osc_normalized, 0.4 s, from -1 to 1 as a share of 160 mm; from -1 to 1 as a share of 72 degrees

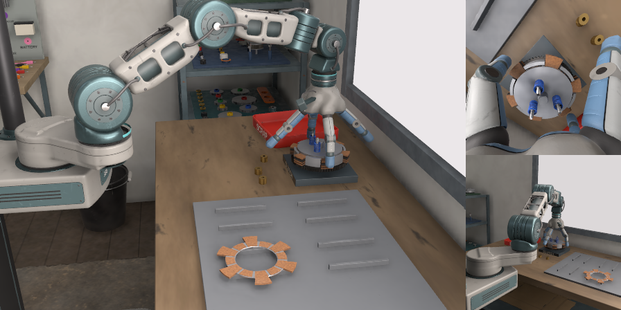R 688 46 69, 0 0 -100, -1 100 0, 156, tips 0 -88 158, 124 0 138, 0 87 158, -124 0 138. Base. Camera 355 -1121 582, 9 91 -41, 99 -11 -2

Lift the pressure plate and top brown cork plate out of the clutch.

[0.001, -0.001, -0.009, 0.000, 0.000, 0.000, -0.87, 0.000, 0.039, 0.001, 0.000, 0.000, 0.000, 0.000, -0.036, 0.001, 0.000, 0.000, 0.000, 0.000, 0.000, 0.000]
